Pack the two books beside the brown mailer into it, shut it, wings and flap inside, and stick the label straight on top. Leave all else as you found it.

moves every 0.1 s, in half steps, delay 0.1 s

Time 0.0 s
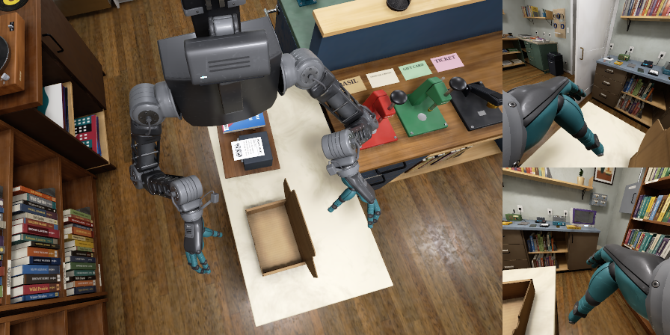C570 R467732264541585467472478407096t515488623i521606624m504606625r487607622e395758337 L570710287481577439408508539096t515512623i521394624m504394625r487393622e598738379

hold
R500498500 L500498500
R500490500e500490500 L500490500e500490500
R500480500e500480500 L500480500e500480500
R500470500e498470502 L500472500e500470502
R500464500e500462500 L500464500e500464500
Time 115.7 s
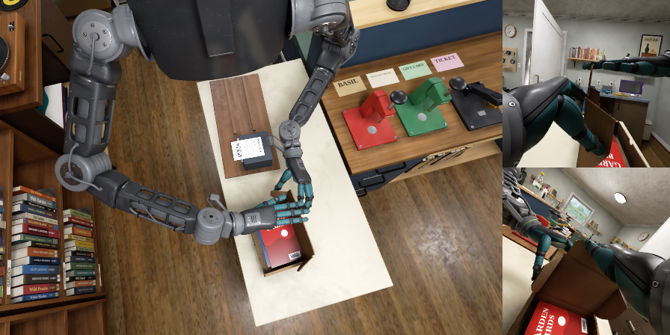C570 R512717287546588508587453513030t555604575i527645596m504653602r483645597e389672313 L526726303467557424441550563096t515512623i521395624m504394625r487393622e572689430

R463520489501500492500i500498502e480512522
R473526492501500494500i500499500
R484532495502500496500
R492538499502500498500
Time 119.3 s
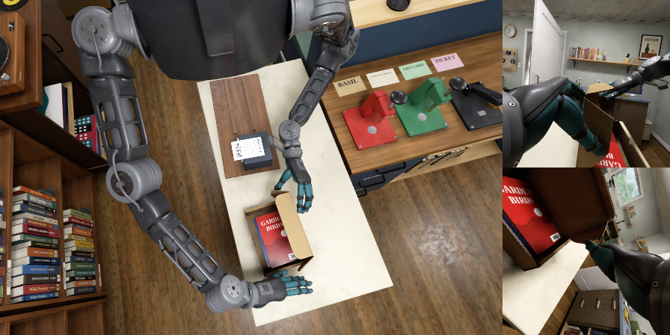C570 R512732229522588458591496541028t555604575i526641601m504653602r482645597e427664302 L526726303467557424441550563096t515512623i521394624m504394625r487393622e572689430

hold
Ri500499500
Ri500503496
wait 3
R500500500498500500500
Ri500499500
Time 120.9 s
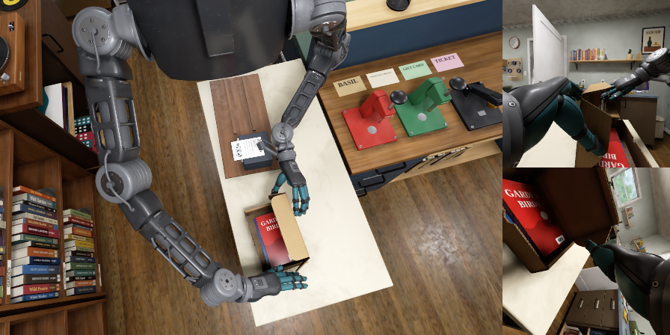C570 R509735233524587457591495541027t555604575i526639603m504653602r482645597e419666303 L523727300479562425443555561096t515513623i521394624m504394625r487393622e564693428

R477516514499498494500i501505494 L480506478508496477500
R477518512499498494500i501505494 L482508478508496475500t501499500
R479520508499498494500i501504494 L478510480508498473500i501501500
R480520502499498494500i501503494 L478512482508500473500i501502501
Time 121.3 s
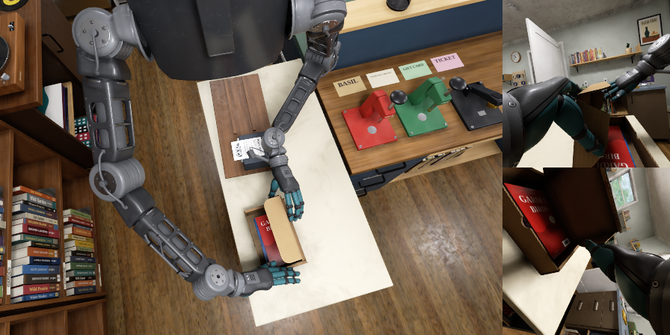C570 R504738236528586457590491542029t555604575i526642600m504653602r482645597e413669305 L520728296492568427450561562096t515513622i520393624m504394625r487393622e557697424

R482522498501498494500i502503494 L477514486509500471500t500498501i502502501
R483524493501498494500i502503494 L475514490509500471500i502503501
R485524493499498494500i502503494 L475516492509500471500t499497501
R487526493499498494500i501503493 L477518492511500471500t500496501i502503501
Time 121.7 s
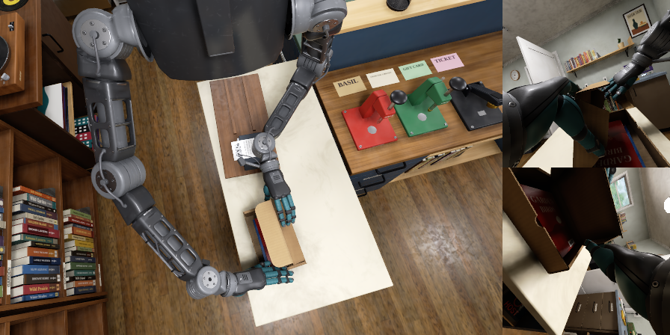C570 R501743236532585458589487543029t555604575i526642599m504653602r482645597e413673308 L515731293507572431463566565096t516513623i520393624m504394625r487393622e550700420

R487528493499498494500i501503493 L477520494511502471500i502505501e486510475
R485526493501500494500i501503493 L480520496511504471500t499496500i502507502e499508472
R481518490504502496500i501503494 L486518501516508474500i502509503e507504483
R470508483506504497500 L491514511522514482500t499496500i501512504
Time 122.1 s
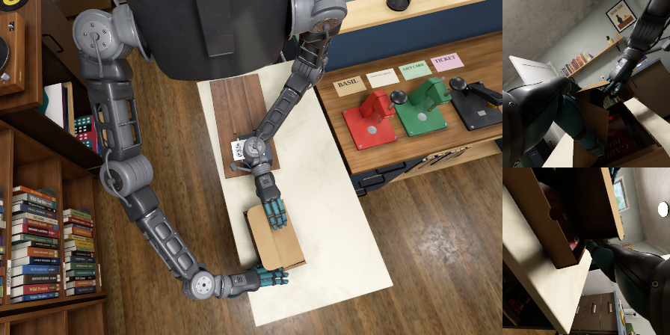C570 R498748234537583458588483544030t555604575i527644593m504653602r482645597e417675309 L512735292523574436478568570096t516512623i521393623m504394625r487393622e547702415

R460500476510506499500 L500508520529520489500t499496501i501513504
R450496476514506501500i500501500 L508506527533528491500i500510503
R439496489518508500500i500500501 L518508524529540489500t500501501
R430498506522508498500i500499503 L528508520523550486500t500504500i500504501e616472490
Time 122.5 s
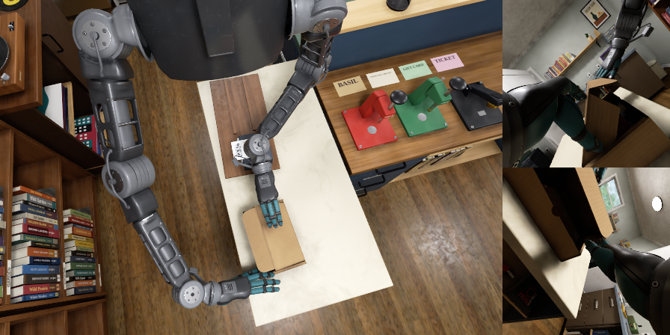C570 R489749230536586464590478538031t555604575i528647590m504653602r482645597e416673308 L512737297522583449499552585094t515507624i521402627m504394625r487393622e556700418

R423502517526508496500i499498504 L533510515521556484500t500505499i501503500e644458469
R426502527526508496500i499498504 L537514511517558484500i501502500e645446455
R432502544526506498500i499498504e421506519 L536518501511550493500i501500500e624442451
R442502566528504497500i500498503e414508528 L533522489506540501500e594448453
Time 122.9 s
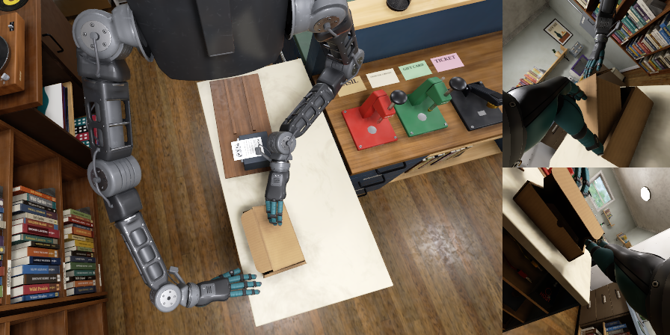C570 R475749234536590476591471529031t555604575i527645594m504653602r482645597e407674309 L518738299514587453533541585096t515512623i521403626m504394625r487393622e578693412

R453500585528504495500e409512540 L532524473501530512500
R467502601528502495500e412512548 L531526461496520520500i501501500
R486502610524500498500e424506547 L524524458496508522500
R502500610520500500500e436502542 L516522456500498522500i501500500
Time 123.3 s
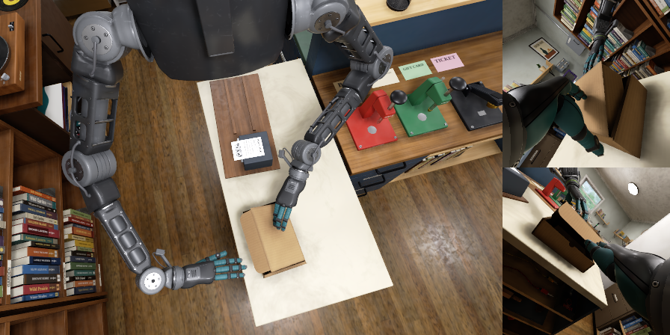C570 R465749252538592493591464520030t555604575i527643597m504653602r482645597e388676318 L525742294497587451549544575096t515512623i521401626m504394625r487393622e592685405

R514500609520500500500e445500539 L512518455502492522500i501501500
R519504599516500501500 L508516459502490520500
R522514560510500501500 L504512476501492512500
R522524524 L499506492
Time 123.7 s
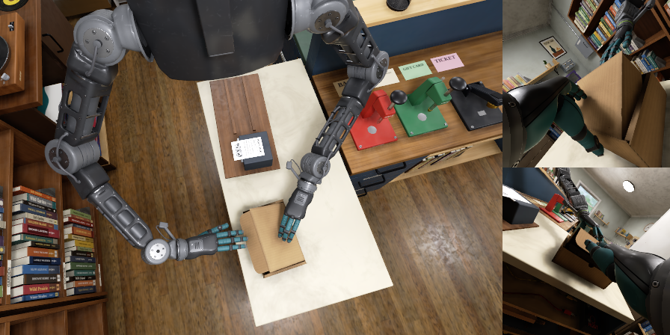C570 R468750275538593505591462514030t555604575i527643597m504653602r482645597e376676326 L528745286485585450540551576096t515512623i521400626m504394625r487393622e589688402

R523524506
R523520506 Li500502501
R525514508m500500501 Li500502501
R525512508m500499502 Li500503501
